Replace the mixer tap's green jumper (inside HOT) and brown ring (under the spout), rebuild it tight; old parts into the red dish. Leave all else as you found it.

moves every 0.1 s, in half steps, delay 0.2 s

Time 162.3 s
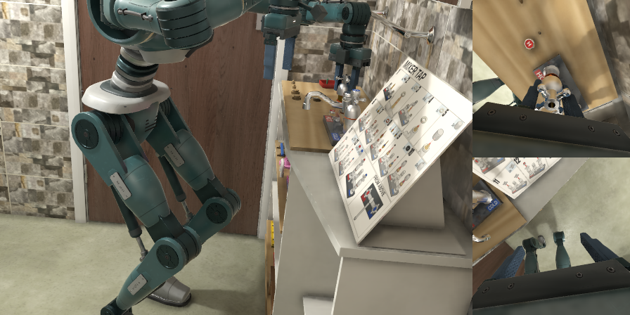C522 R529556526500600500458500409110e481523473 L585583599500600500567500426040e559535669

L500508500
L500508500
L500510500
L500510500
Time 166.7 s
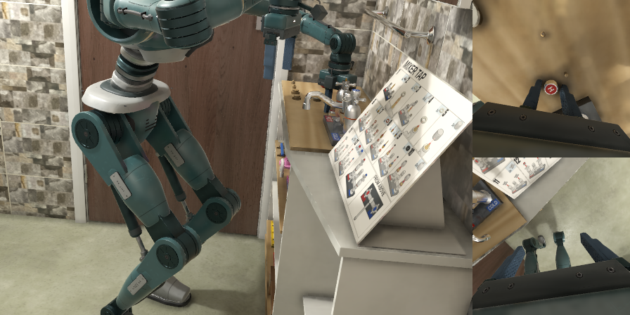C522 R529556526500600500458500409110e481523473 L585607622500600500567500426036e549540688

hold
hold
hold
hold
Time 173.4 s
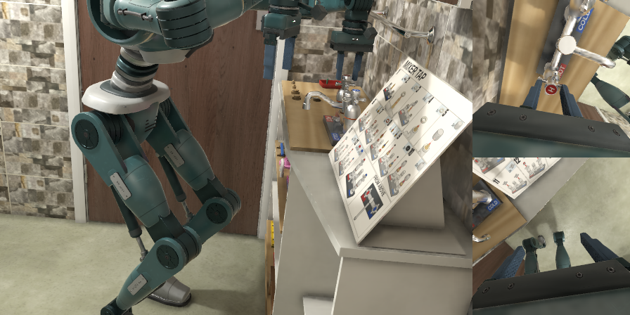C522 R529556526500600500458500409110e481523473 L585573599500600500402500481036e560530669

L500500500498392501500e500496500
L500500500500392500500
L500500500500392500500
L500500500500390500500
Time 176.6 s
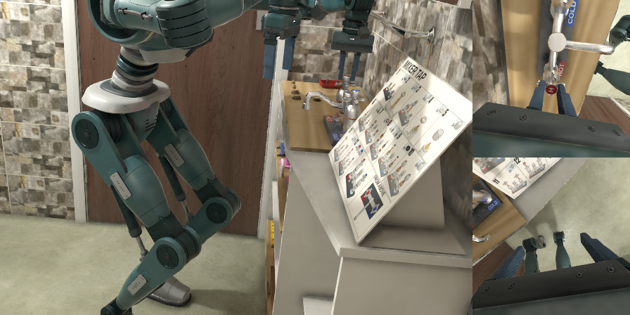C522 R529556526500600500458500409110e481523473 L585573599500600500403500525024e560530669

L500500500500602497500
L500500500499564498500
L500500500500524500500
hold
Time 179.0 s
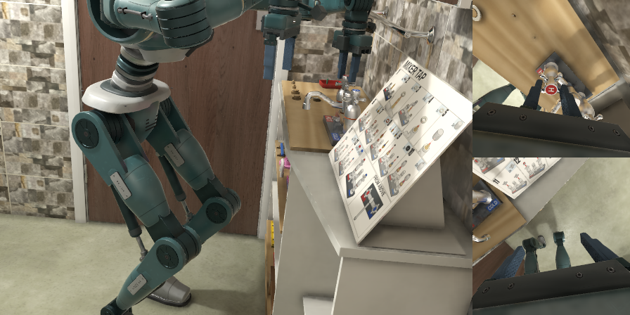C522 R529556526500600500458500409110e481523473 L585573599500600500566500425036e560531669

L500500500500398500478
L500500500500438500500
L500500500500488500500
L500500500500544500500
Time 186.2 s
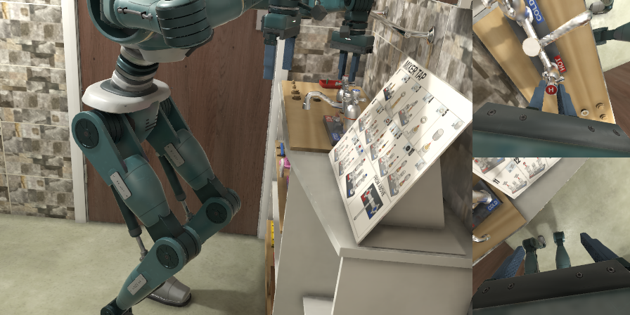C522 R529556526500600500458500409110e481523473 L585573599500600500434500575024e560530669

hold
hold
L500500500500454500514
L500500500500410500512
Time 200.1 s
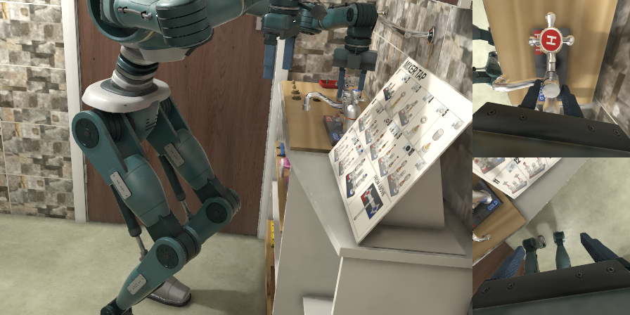C522 R529556526500600500458500409110e481523473 L584581579500600500590500456044e563539651

L500500500502614499500
L500500500500614500500
L500500500500614500500
L500500500502614499500
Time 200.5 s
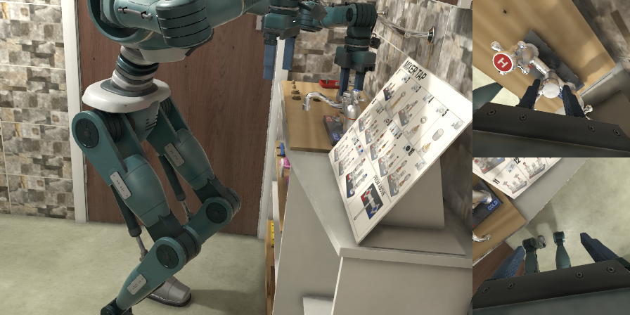C522 R529556526500600500458500409110e481523473 L584581579501600500528500404044e563537651

L500500500502614499500e501488502
L500500500502614499500
L500500500502614499500
L499500498501612502500
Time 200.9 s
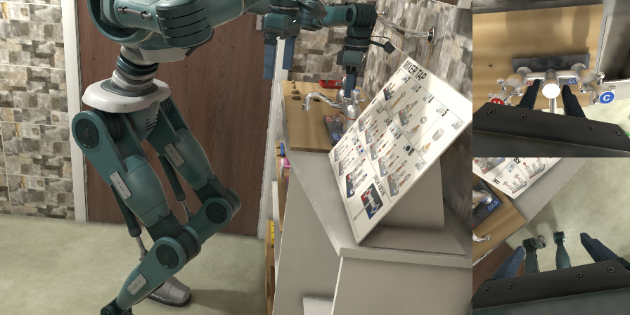C522 R529556526500600500458500409110e481523473 L584581579501600500456500410044e563536651

L500500500501614502500
L500500500502614499500e501490502
L500500500502612499500
L500498500502614499500
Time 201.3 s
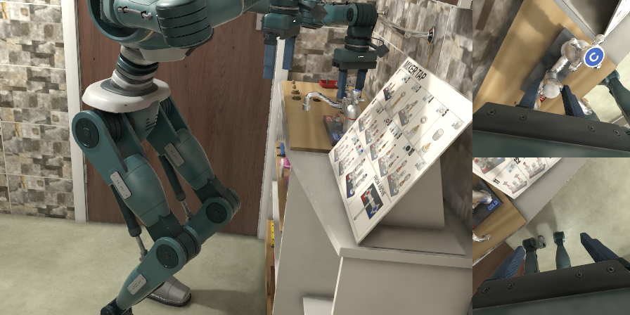C522 R529556526500600500458500409110e481523473 L584581579500600500401500483044e564534652

L500500500500614500500
L500500500500614500500
L500500500502614499500e502488499
L500500500502604499477
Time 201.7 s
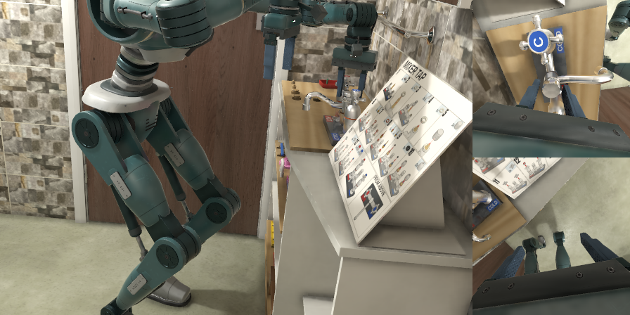C522 R529556526500600500458500409110e481523473 L584581579500600500415501553044e564533652

L500500500500564500500
L500502500500514500500
L502500499500454500500
L502500499500410500500
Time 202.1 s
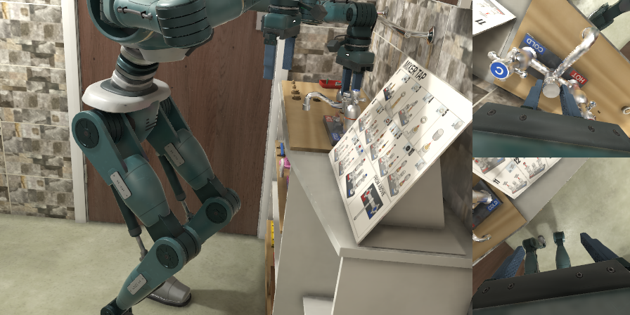C522 R529556526500600500458500409110e481523473 L584581579500600500469500595033e564532652

L502500499500390500500
L500500500497386500500e500504500
L500500500497386500500
L500500500497386500500
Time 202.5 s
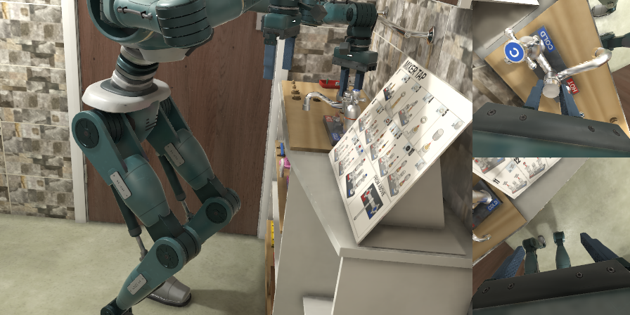C522 R529556526500600500458500409110e481523473 L584581579500600500425500566032e564533651

L500500500500388500500e500502497
L500500500500386500500
L500500500498386501500
L500500500497388500500
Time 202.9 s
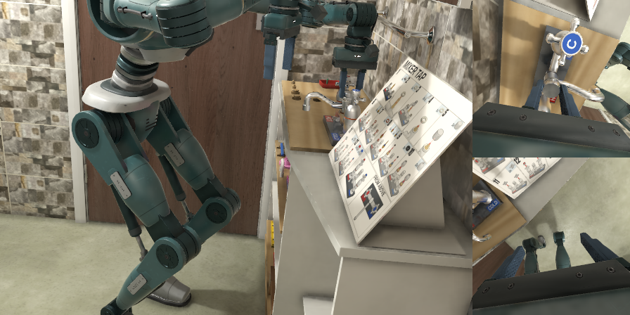C522 R529556526500600500458500409110e481523473 L584581579500600500401500489032e564534651

L500500500497386500500e500502500
L500500500498386501500
L500500500498386501500
L500500500498388501500
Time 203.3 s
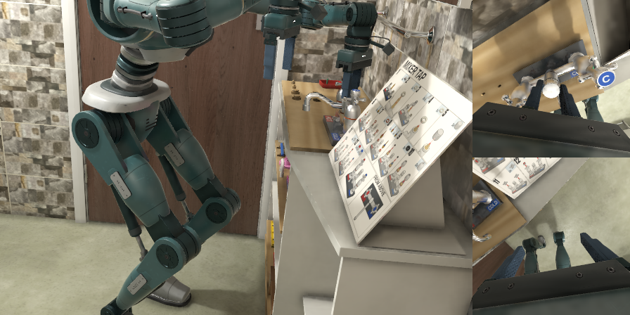C522 R529556526500600500458500409110e481523473 L584581579501600500441501419032e564535651

L500500500497386500500
L500500500497386500500e500502503
L500500500497386500500
L500500500497388500500
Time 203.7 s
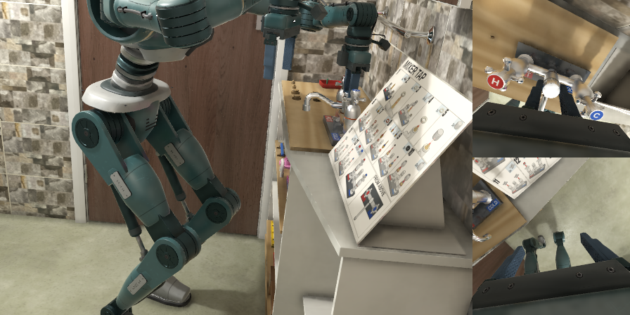C522 R529556526500600500458500409110e481523473 L584581579501600501520501402032e563537651

L500500500497388500500
L500500500497394500500
L502500499499432498500
L502500499499476498500
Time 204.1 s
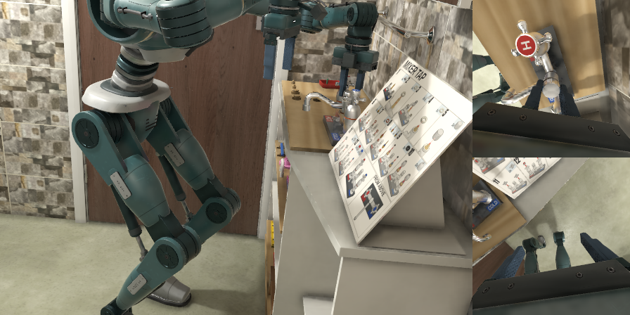C522 R529556526500600500458500409110e481523473 L584581579500600500591500458032e563539650

hold
hold
L500500500499546498515e501490504
L502500499500592497512
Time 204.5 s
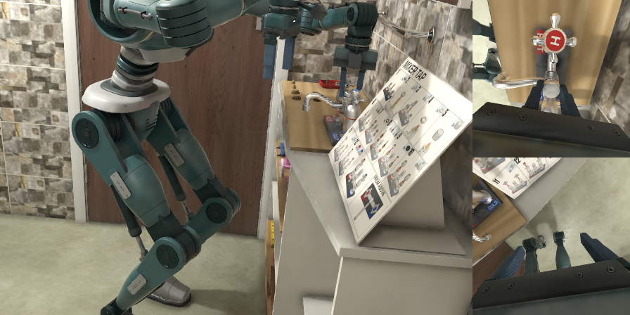C522 R529556526500600500458500409110e481523473 L584581579500600500597500477032e563539650

L502500499500612497500
L500502500500614500500
L498500501500614500500
L500500500502614499500e501490504
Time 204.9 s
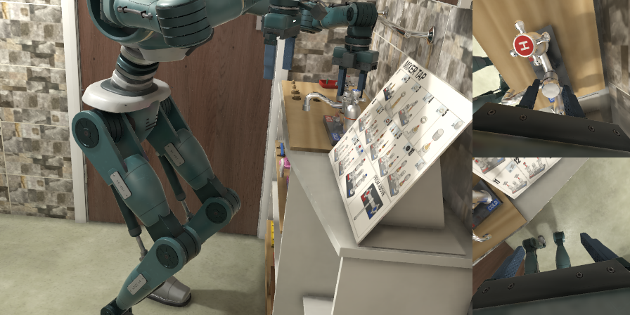C522 R529556526500600500458500409110e481523473 L585581579501600500572499430044e563538651

L500500500502614499500
L500500500503612500500
L500500500501614502500
L500500500500614500500e501490502
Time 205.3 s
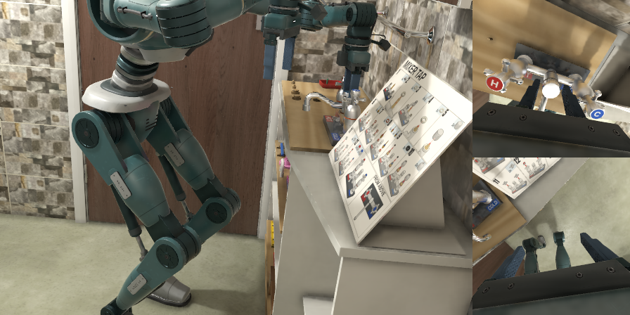C522 R529556526500600500458500409110e481523473 L584581579501600500496500400044e563536651

L500500500500612500500
L500500500502614499500
L499500498502614499500
L500500500502614499500e501490502
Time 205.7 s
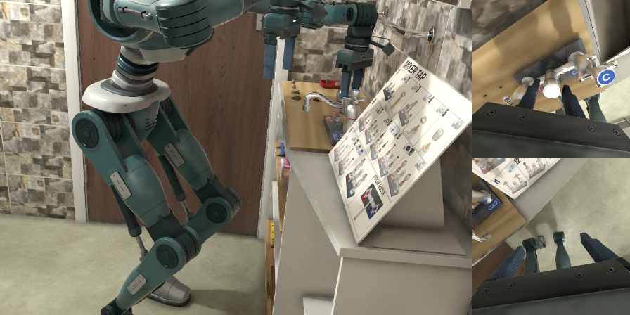C522 R529556526500600500458500409110e481523473 L584581579500600500417500444044e564535651

L500500500500614500500
L500498500500614500500
L500500500502612499500
L500500500502614499500
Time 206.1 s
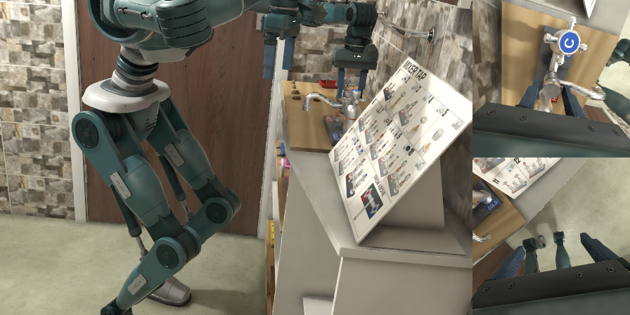C522 R529556526500600500458500409110e481523473 L584581579501600500401501514044e564533652

L500500500502614499500e502488499
L500500500500606500477
L500500500500564500500
L500500500500514500500
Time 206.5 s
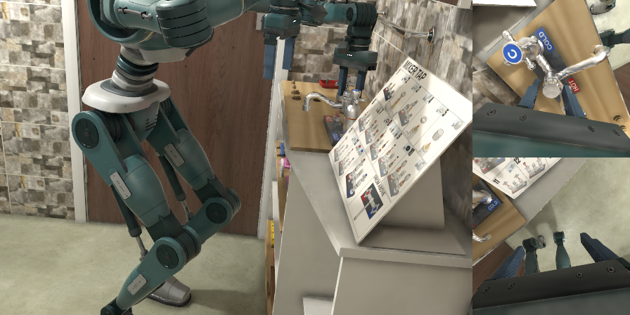C522 R529556526500600500458500409110e481523473 L584581579501600500444500583044e564532652

L500500500500456500500
L500500500500410500500
L500500500498390501500
L500500500498386501500e500502500
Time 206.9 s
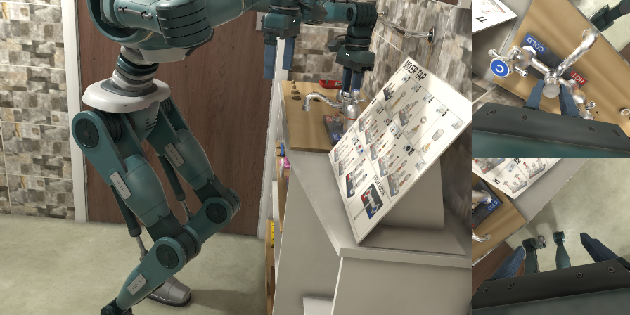C522 R529556526500600500458500409110e481523473 L584581579500600500457500590031e564532652

L500500500498388501500
L502500499497388500500
L502500499497386500500
L502500499497386500500e500502500
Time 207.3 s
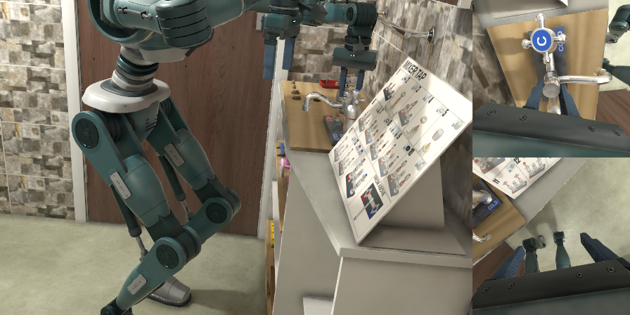C522 R529556526500600500458500409110e481523473 L584581579500600500405500531031e564533652

L502500499497386500500
L502500499497388500500
L502500499497386500500
L502500499497386500500
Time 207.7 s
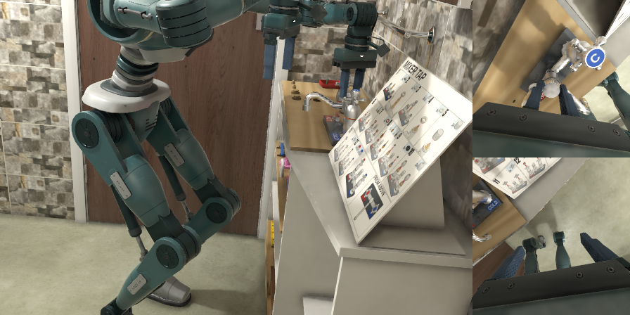C522 R529556526500600500458500409110e481523473 L584581579500600500413500450031e564534651

L502500499497386500500e500502500
L502500499497388500500
L502500499497386500500
L502500499499386498500
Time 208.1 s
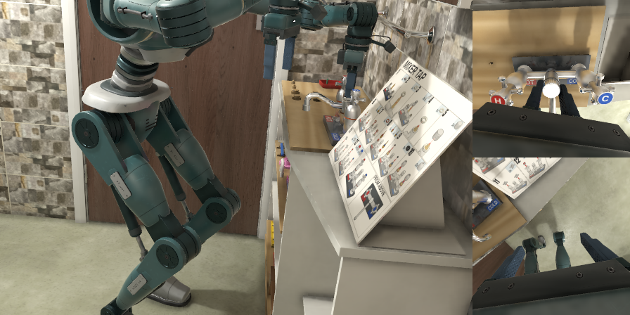C522 R529556526500600500458500409110e481523473 L584581579500600501479501402031e564536651

L502500499499386498500
L502500499497388497500e498504504
L500500500497388497500
L500500500499394498500
